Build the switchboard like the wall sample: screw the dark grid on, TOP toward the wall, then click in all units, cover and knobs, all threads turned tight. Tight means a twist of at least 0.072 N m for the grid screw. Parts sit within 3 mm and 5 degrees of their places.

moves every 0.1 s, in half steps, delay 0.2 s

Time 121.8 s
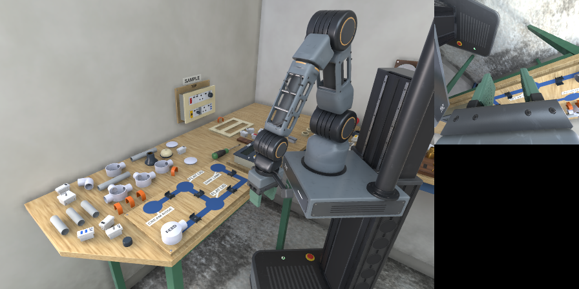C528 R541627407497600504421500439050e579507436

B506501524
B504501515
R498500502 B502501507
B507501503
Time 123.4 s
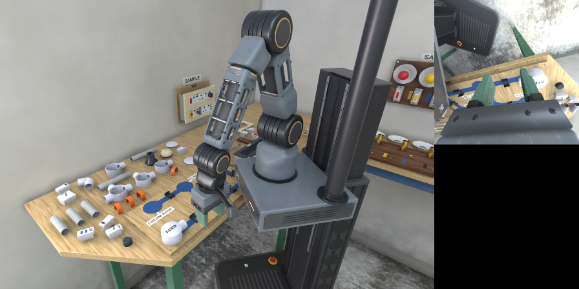C528 R500627390497600503428500430050e535507423

B510500476
B514499464
B517499453
B520499445
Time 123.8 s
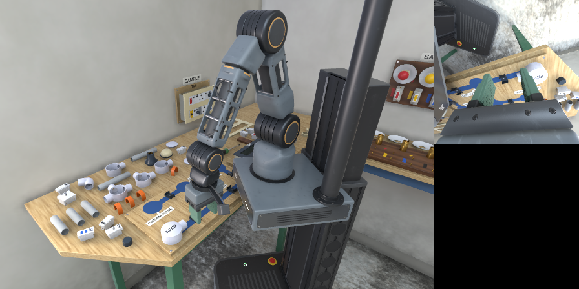C528 R493627395497600503424500435050e530507424

R498500502 B523498437
B525498430
B527498425
B529497422
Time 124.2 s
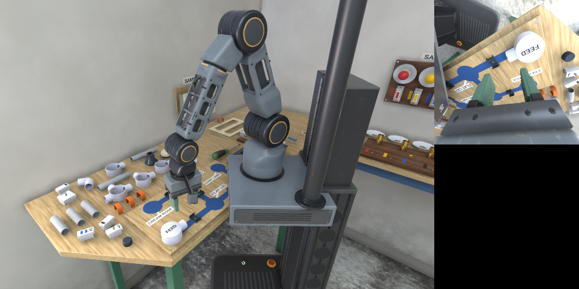C528 R477627406497600504415500448050e520507429

B530497419
B530497421
B529497423
B528497425
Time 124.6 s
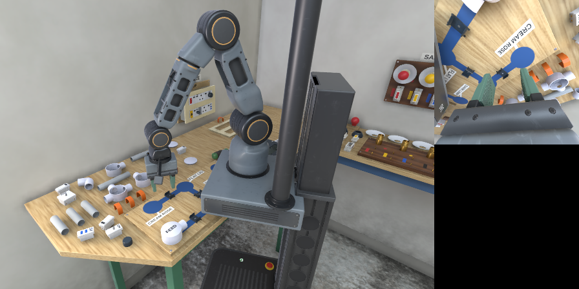C528 R457627429499600504405500470050e505507440

B527497430
B525498436
B523498443
B520498449
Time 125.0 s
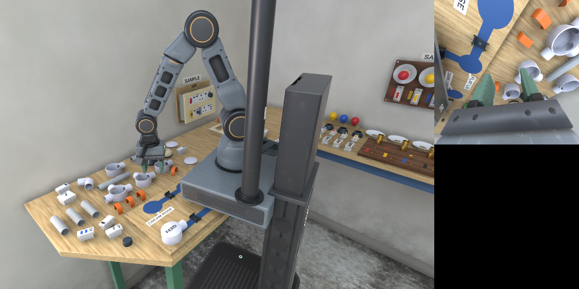C528 R444627454500600505400500492050e492507454

B516498457
B513499467
B509499478
R500500498 B505499487
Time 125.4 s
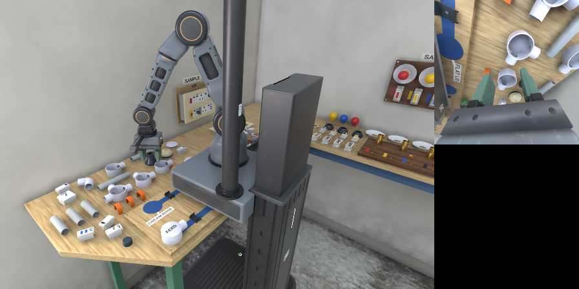C528 R438627473500600504400500508050e485507468

hold
hold
hold
hold
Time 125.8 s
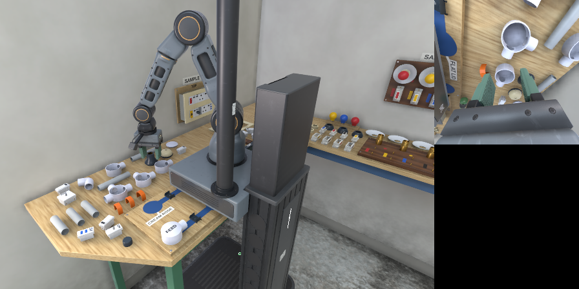C528 R437627475500600505401500511050e484507469

R484500494500496500504 B500500500
R464500486500492500500
R444500478502484500500
R428500472502474500500
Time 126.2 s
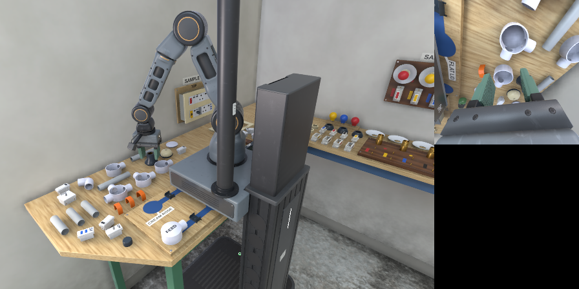C528 R434627474500600505400500508050e482508469

R408498464504462500500
R394498460504454500500
R390500456504448502500
R390500456504444502500
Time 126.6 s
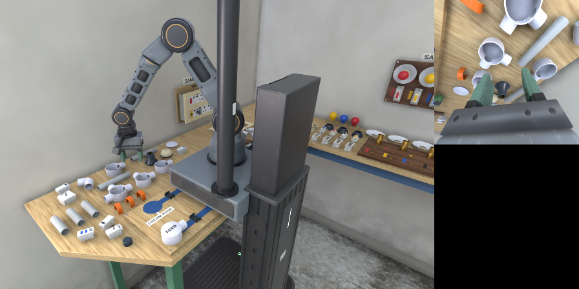C528 R414627466499600507402501480054e471514465

R390500458504444502500
R390500458504446504500
R390498458502446504500
R390500458502448504500
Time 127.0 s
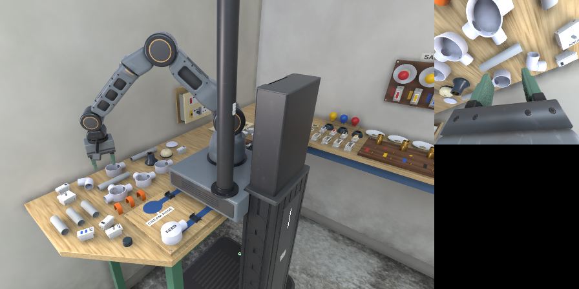C528 R392627458495599509416501446054e461521461

R390508458502454504500
R396520460502460504500
R426540472502476504500
R460556486500492502500
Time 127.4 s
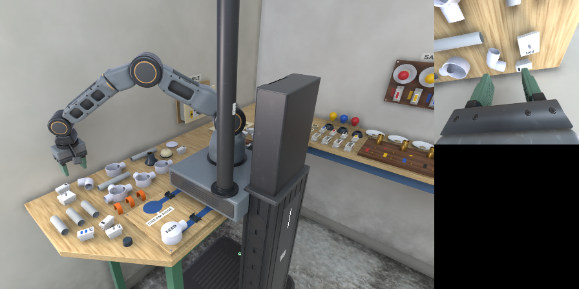C528 R365629448490599508444501417054e446541456

R484552494
R494540500
R500522502
hold
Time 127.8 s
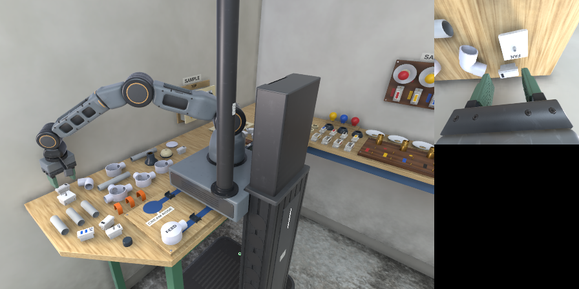C528 R360640446489599508448501415054e441553454

hold
hold
R490514504500496500500
R480526508500492500500
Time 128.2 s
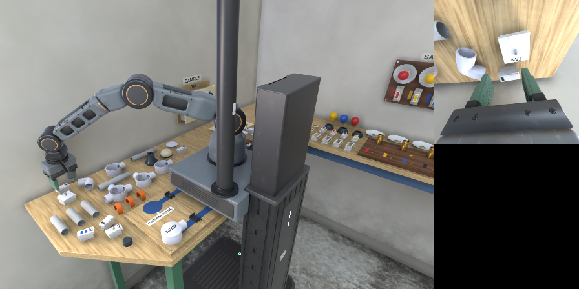C528 R360641446488599507447500415054e440553454

R486532508
R496526504
R500518500
R500510500
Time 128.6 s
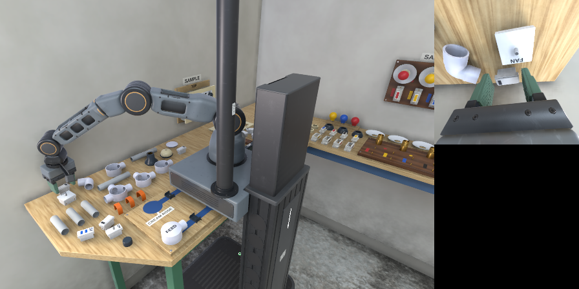C528 R357646447488599507451500413054e439558455

R500506500
hold
hold
R500500500500500500478
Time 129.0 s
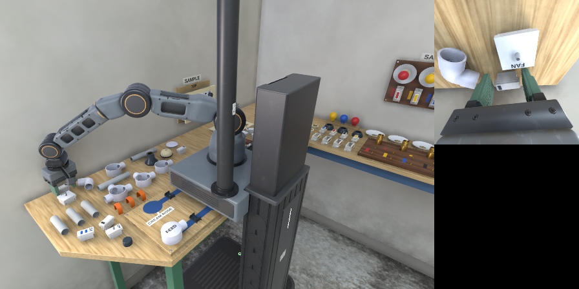C528 R357649447488599507450500413054e438561455

hold
hold
hold
hold
hold
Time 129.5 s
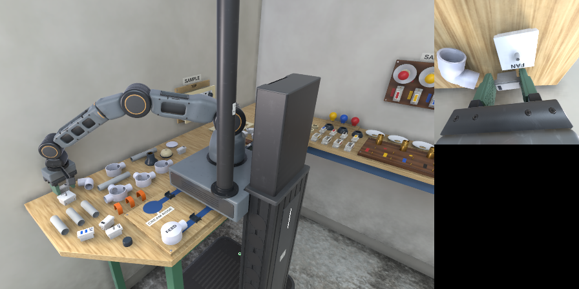C528 R357649447488599507450500413045e438561455

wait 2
R500480500
R500456500
R502428500
R502416502
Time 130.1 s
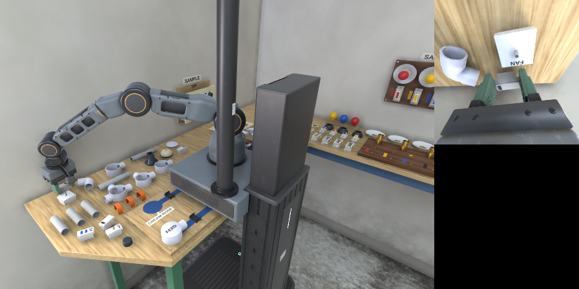C528 R357644447488599507450500413045e439558455

R500424502
R500446500
R500472500
hold
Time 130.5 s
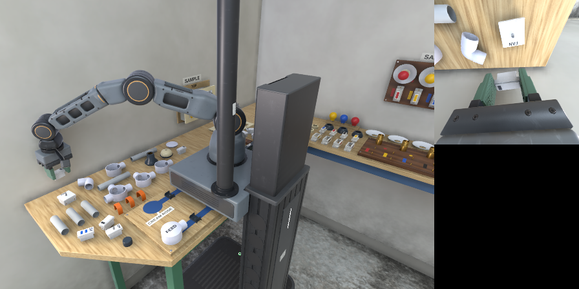C528 R357629447488599507450500413045e441550456

hold
hold
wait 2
B494500505
B482500514
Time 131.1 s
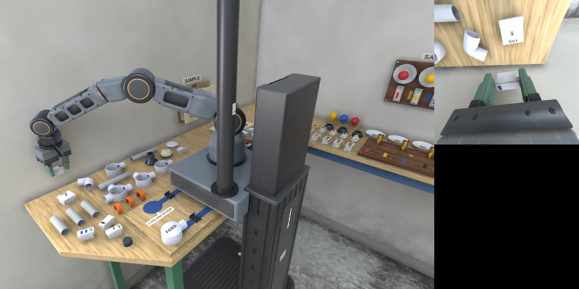C528 R357627447488599507450500413045e442548456

B470499525
R504496494 B460499533
B451498539
B444498543
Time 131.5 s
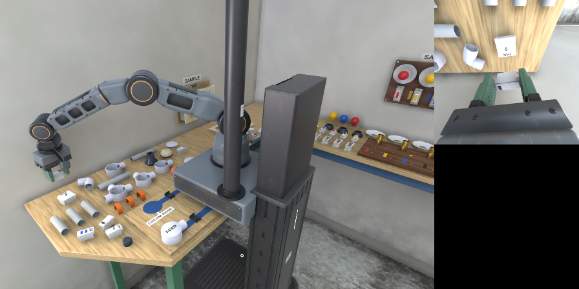C528 R366627432488599506456500410045e452549442

R504498498 B439498548
R502500498 B437497549
B438497550
B442498546
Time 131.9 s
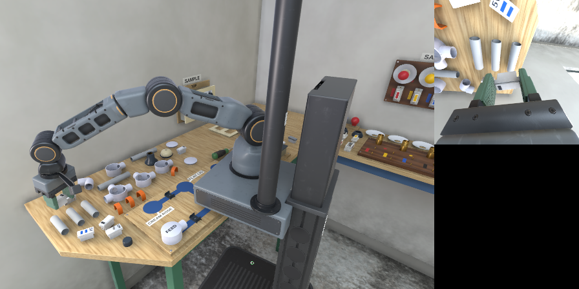C528 R388627400487599505466500406045e470548424

B448498541
R498500504 B456498536
B465499528
B476499517
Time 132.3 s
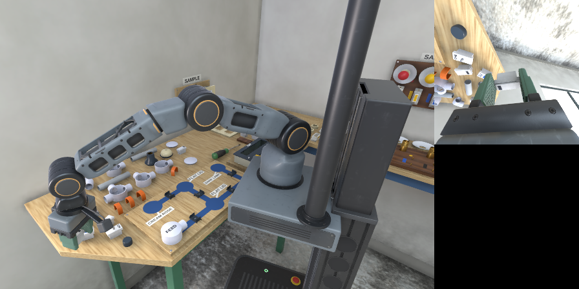C528 R423627363486599503482500402045e502549397

R496500506 B489500508
hold
hold
hold
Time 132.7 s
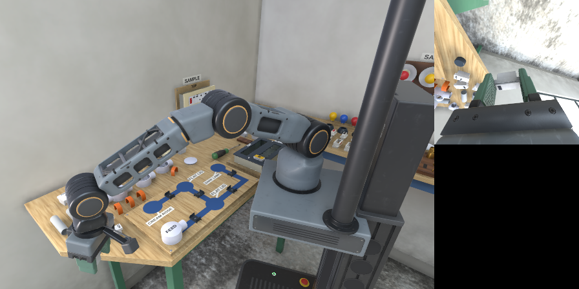C528 R434627353486599502487500401045e509548393

hold
hold
hold
R500500500
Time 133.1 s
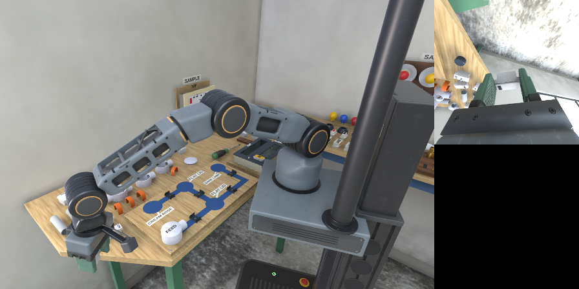C528 R434627354486599502487500401045e509548393

hold
hold
R510500516
R522500532500498500500
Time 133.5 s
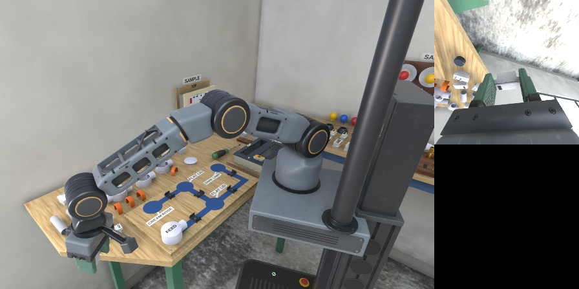C528 R434627353486599502487500401045e509548393

R532498550500494500500
R542498564500490500500
R554498582500488500500
R562500594500486498500
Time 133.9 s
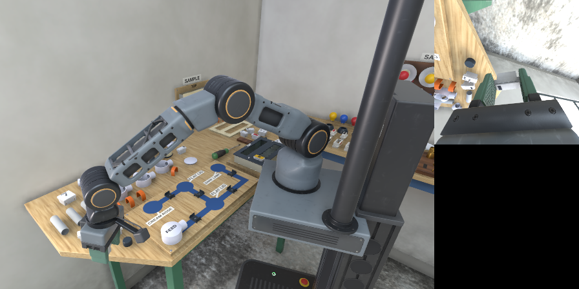C528 R440627364486599501491500400045e513537399

R566500598500484498500
R566500598502482500500
R566500598502482500500
R564502600500482498500
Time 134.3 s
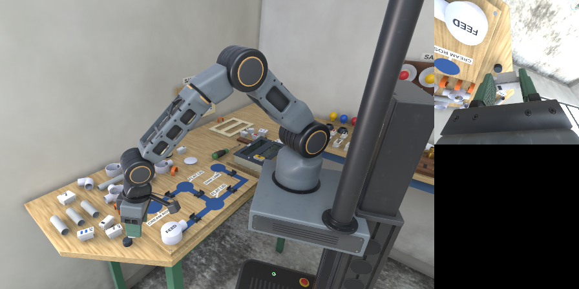C528 R453627382486599499501500400045e519525407

R564502600500482498500
R566500598502480498500
R566500598502480498500
R564502598502480498500
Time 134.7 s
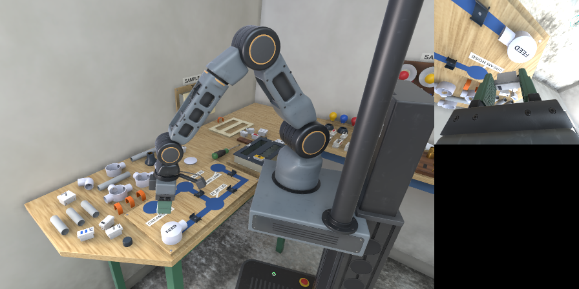C528 R469627407486599497518500402045e530513421

R564502600500480500500
R564500600500480500500
R564500600502480498500
R564500598502478498500
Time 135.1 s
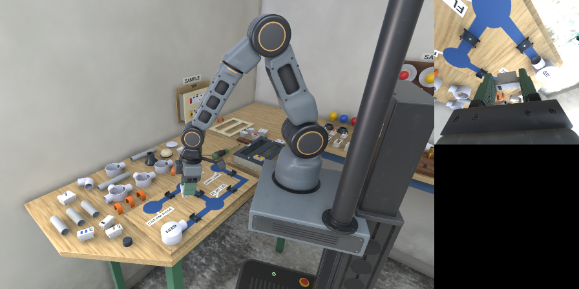C528 R482627426486599495531500405045e537509428

R564500600502478500500
R564500600502480500500
R564502600500480498500
R564502600500480498500
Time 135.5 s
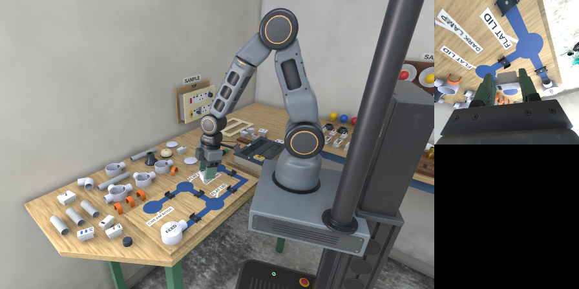C528 R497627447487599494546500411045e545506437

R564500600502480498500
R566500600502480498500
R570500596502482498500
R576502592502482498500
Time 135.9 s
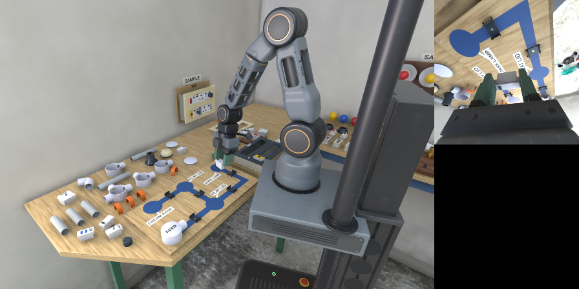C528 R512627469489599492559500419045e551505445

R586500584500482498500
R592500576500484498500
R598500566500484498500
R600502558500484498500
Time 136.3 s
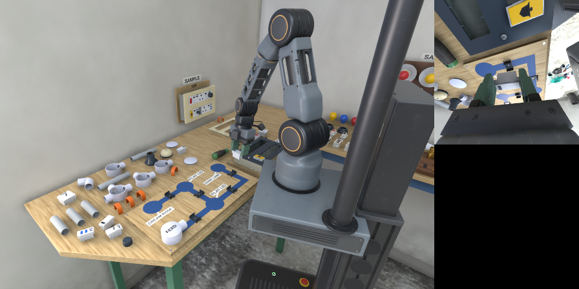C528 R530627487490599490569500428045e556506453

R592502544502488498500
R576506530502490498500
R548514518
R524522510
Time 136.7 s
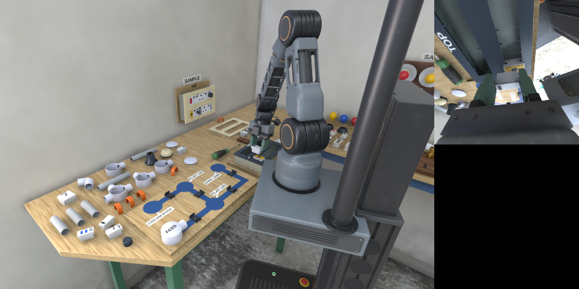C528 R550628498491599490577500436045e564506458

R510516506
hold
hold
hold
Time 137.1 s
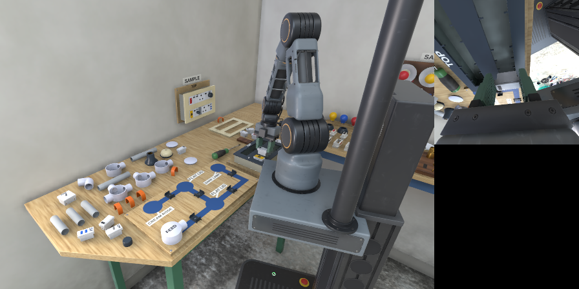C528 R556631499492599490578500437045e566508462

hold
hold
R496508498
R494516494
R496520496
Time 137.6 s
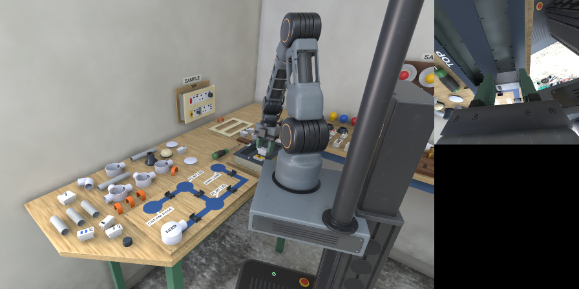C528 R555632499492599490578500437045e566508463

R500518498
R500510500
hold
hold
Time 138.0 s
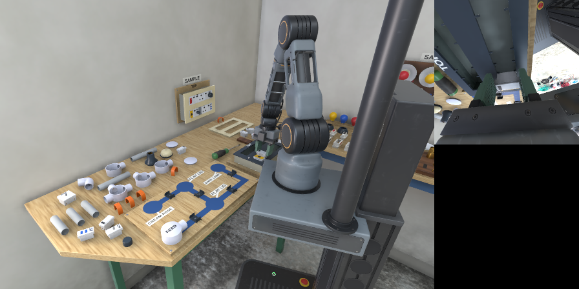C528 R555635499492599490578500437045e565510466

R500506500
R500512500498500502510
R500510502500500502508
hold
hold
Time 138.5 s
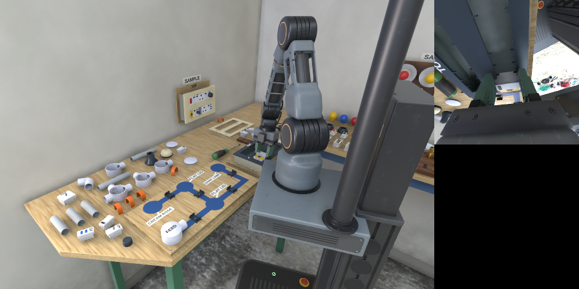C528 R555636499491599489578500437045e565510467

hold
R500498498
hold
hold
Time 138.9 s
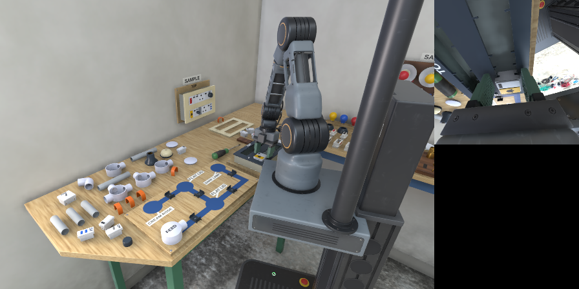C528 R555637499491599490578500437053e565511468

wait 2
R500482500
R500468500500506500460
R500476498500530500460
R498492498498554500460
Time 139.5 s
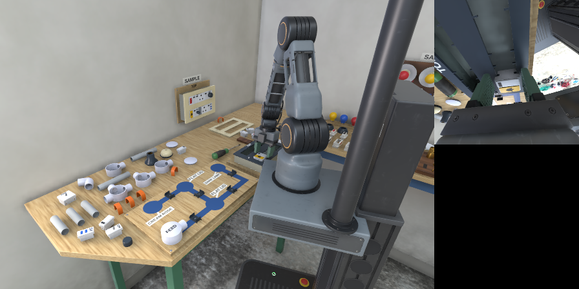C528 R555634499491599490577501436053e565509464

R498500498498566500500
R498500498500568500460
R496500498500568500462
R496500496500566500500
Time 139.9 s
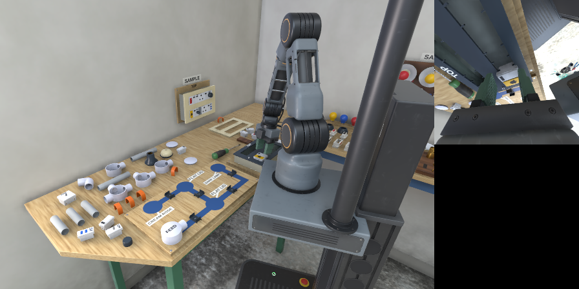C528 R554632498488599493551500414038e566508462

R498500496500566500500
R498500496500568500500
R498500498500568500500
R498500498500568500500
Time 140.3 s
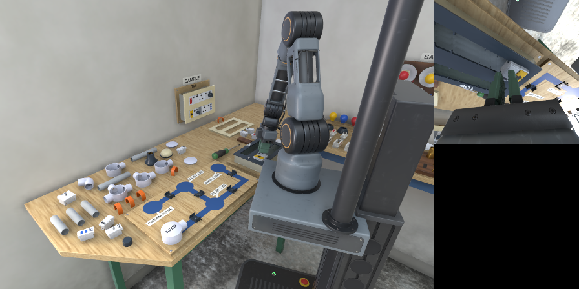C528 R554632498486599501495500400001e566507460

R498500498500568500500
R496500500500562500500
R498500500500538500500
hold
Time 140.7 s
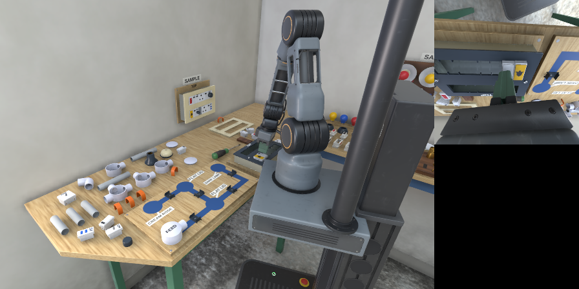C528 R553632497489599507446500416000e565506458

hold
hold
hold
hold
R498510498490500490500
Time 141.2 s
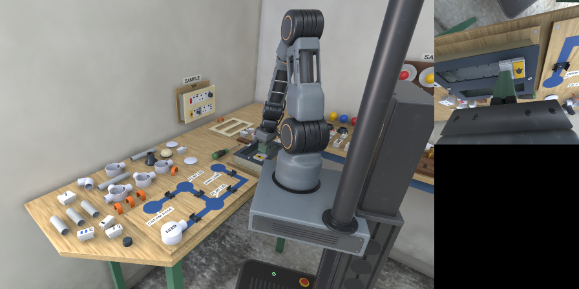C528 R553632497490599509437500422000e565506457

R500520496482500480500
R500524500488500484500
R502522500
R502520500500502498500
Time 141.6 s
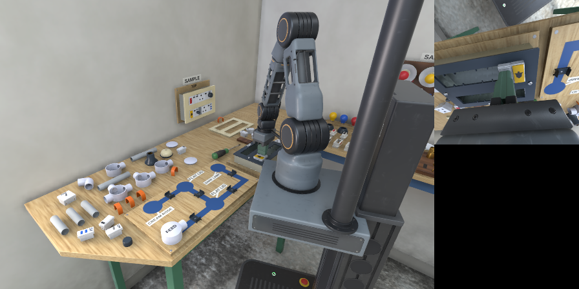C528 R553636497499600500437499422000e562508463

R502526500
R502528500
R502526500
R502516500
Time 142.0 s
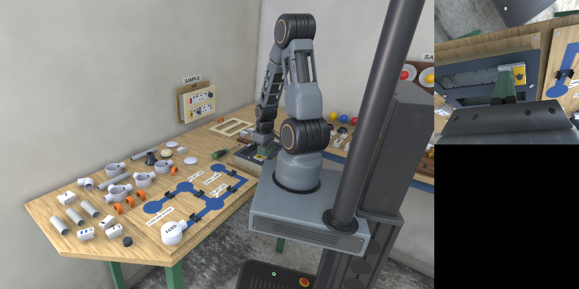C528 R553636497500600500437500422000e562509464

R502504500
R502492500
R502480500
R500482498
hold
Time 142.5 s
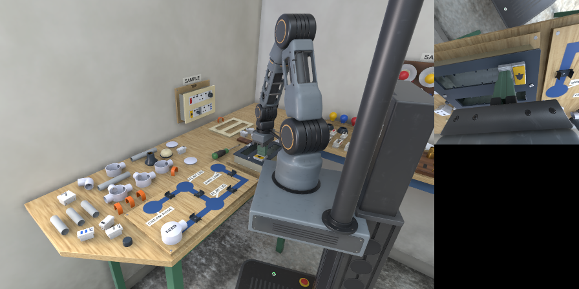C528 R553635497500600500437500423000e563508461

hold
R500500502
R498498502
R484494502
